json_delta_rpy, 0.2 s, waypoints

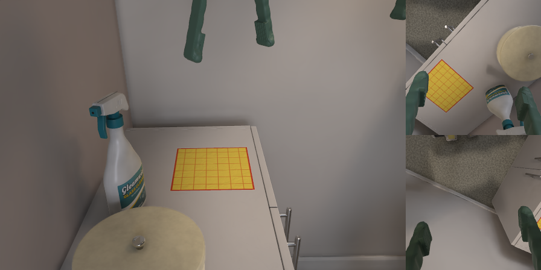R 431 51 1172, 0 0 -100, 0 100 0, 124. L 451 548 1172, 0 0 -100, 0 100 0, 124. Camera 40 877 1298, 74 -49 -47, -56 -82 -3

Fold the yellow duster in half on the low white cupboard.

{"left": {"grip": 0.68}}
